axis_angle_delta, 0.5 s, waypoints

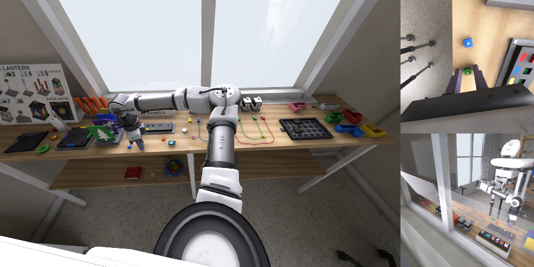R 591 353 17, -1 1 -100, 86 50 -1, 27. Base. Camera 248 12 526, 66 10 -74, 16 -99 0

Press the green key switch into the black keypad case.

position: 0.2 0.0 0.6; rotation: -0.03 -0.04 -1.00 0.2; gripper: 0.0
